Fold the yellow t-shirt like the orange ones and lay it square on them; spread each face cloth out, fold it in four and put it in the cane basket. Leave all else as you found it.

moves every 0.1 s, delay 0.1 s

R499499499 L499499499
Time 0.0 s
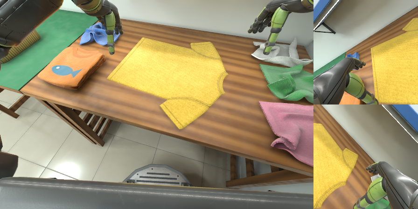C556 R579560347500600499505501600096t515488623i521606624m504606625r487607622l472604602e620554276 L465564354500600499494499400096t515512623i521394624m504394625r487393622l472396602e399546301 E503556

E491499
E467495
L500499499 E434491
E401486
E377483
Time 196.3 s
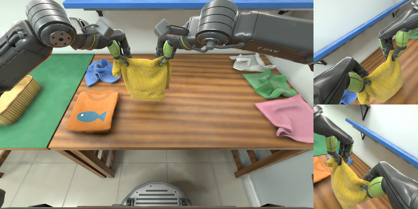C552 R502568347472595515467476591002t516534625i522552626m501551625r487548622l472549609e594537296 L474568348527595515466524409002t515464625i521446627m503447626r487452622l472451610e386560288 E500552

B512446500
B510453500
B509460501
B507469501
B505479500
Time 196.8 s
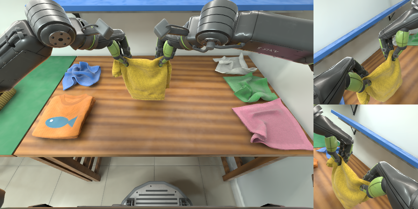C552 R502568347472595515467476591002t516534625i522552626m501551625r487548622l472549609e595537296 L474568347527595515466524409002t515464625i521446627m503447626r487452622l472451610e387560288 E500552

B502490499
hold
hold
hold
hold
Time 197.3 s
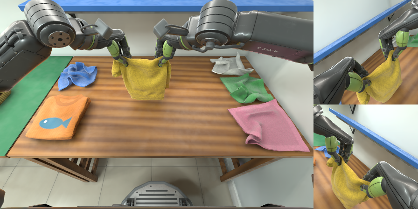C552 R502568347473595515466476591002t516534625i522552626m501551625r487548622l472549609e598537297 L474568347527595515467524409002t515464625i521446627m503447626r487452622l472451610e390560289 E500552

hold
hold
hold
hold
hold
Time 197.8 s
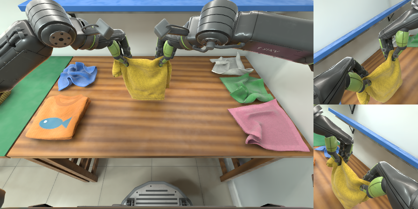C552 R502568347472595515467476591002t516534625i522552626m501551625r487548622l472549609e598537297 L474568348527595515466524409002t515464625i521446627m503447626r487452622l472451610e390560289 E500552

hold
hold
R501499504501500500500 L500499504501500500500
R501500510502500501500 L500500509502500499500
R500502515502500501500 L500502515502500499500
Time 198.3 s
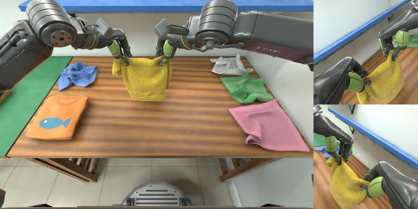C552 R502568349472595516467475591002t516534625i522552626m501551625r487548622l472549609e598537297 L474568349527595516466525409002t515464625i521446627m503447626r487452622l472451610e390561289 E500552

R500504519503500501500 L500503519503499499500
R500504521503500501500 L500505520503499499500
R501505520503500501500 L500506519503500499500
R501506519503500501500 L500505519503500499500
R500507518 L500506518
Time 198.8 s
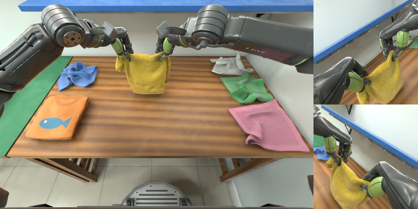C552 R502571361471593521467470589002t516534625i522552626m501551626r487548622l472549609e596541299 L474571361529593521467530410002t515464625i521446627m503447626r487452622l472451610e393564291 E500552

R500508518i496472486 L500508518
R501508519 L501509519
R501510520 L501511520
R500513520 L500513519
R500515516 L500514516
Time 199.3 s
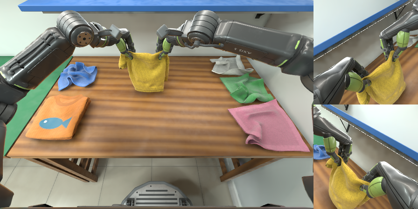C552 R502576371470593521467470589002t516534625i522552626m501551626r487548622l472549609e593544301 L474576371529593521468530410002t515464625i521446627m503447626r487452622l472451610e396566293 E500552

R500515512 L500515512
R501516506 L500516505
R501517500500501500500 L500517499499500500500
R500519494497501500500 L500519495497500501500
R500519491496500499500 L500519492496500501500
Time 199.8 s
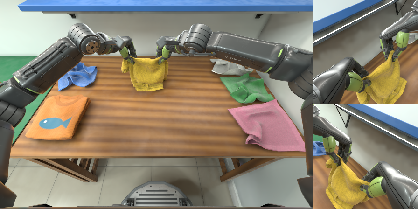C552 R502586375471593520467470590002t516534625i522552626m501551626r487548622l472549609e591549303 L474586375529594520467529410002t515464625i521446627m503447626r487452622l472451610e398570294 E500552

R500519490496500498500 L500519490496500502500
R500518489496500498500 L501518489496500502500
R500517488495500498500 L501517487495500502500
R500517486495500498500 L501517486495500502500
R500516485495500498500 L501516485496500501500
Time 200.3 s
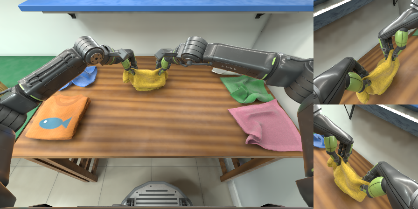C552 R502597369474596512467479592002t516534625i522552626m501551625r487548622l472549609e591552303 L474597369526596512467520408002t515464625i521446627m503447626r487452622l472451610e397574292 E500552

R501516486496500499500 L500516485496500501500
R500516486496500499500 L500516487495500502500
R500517487495500498500 L501517488495500502500
R500517489495500498500 L501518488495500502500
R500518489495500498500t505545476 L500517489495500502500e497503499
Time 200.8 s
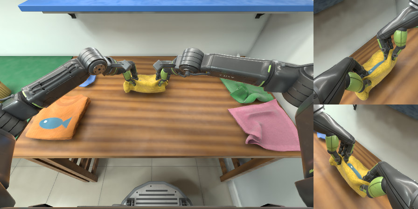C552 R502606362477597504466488593002t516534625i522552626m501551625r487548622l472549609e591556303 L474607362523597503466511407002t515464625i521446627m503447626r487452622l472451610e396577290 E500552

R500516490495500498500 L500515490496500502500
R500514491496500499500 L500513492496500502500
R500509494497500499500e498500501 L501510494497500501500
R501508496e498499501 L501508495
R500502498 L501503497499500500500
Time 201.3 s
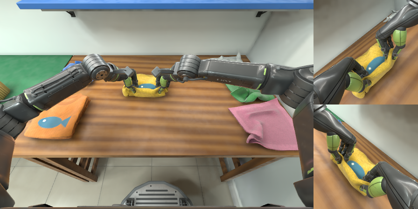C552 R502613357479598497466496594002t516534625i522552626m501551625r487548622l472549609e590557303 L474613357521598497466504406002t515464625i521446627m503447626r487453622l472451610e396577289 E500552

hold
hold
hold
hold
hold
hold
hold
hold
hold
L500499499
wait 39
Lt506457476
Rt504538482i497479490m503492495r500503500l499504501 Lt504464481i498521490m502509494r500497500l499496501
Rt501514495i499502500m502508500r499515501l497515502 Lt501489495i500497500m501493499r499485501l497485502
Rt499487499i499523500m501521500r498529500l499528501 Lt500516499i500478500m500478500r498470501l499472501
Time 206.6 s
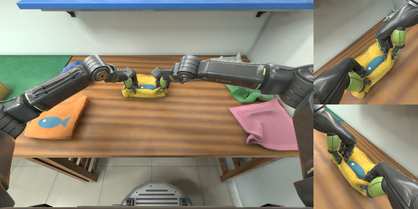C552 R502613357479598497466496594002t516534625i522552626m502551626r487549622l472550610e590557303 L474613357521598496466503406002t516464625i521446627m504447626r487452622l472450610e396577289 E500552

Rt499477499i500528500m501530500r499531500l501528499 Lt499526500i499476499m500476499r499471500l501472499
Rt499472500i499524498m502525499r502519498 Lt499531500i499480498m500479499r501482499
Rt500484500i500514498m501512499r502508499l502510498 Lt499516500i500488498m500489499r502491498l502490498
Rt500496500i500504499 Lt500504500i500495499m500496500
Rr500501500 Li500498500
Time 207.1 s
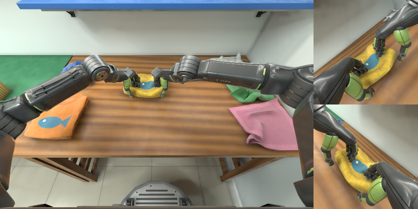C552 R502613357479598497466496594057t515510624i521582625m504583625r487582622l472582610e590557303 L474613357521598496466503406055t515490624i521420625m504418625r487420622l472418610e396577289 E500552

hold
Lt500499500
R501500498 L500499498
L500499497
R501499497 L499499497
R501499496 L499499497
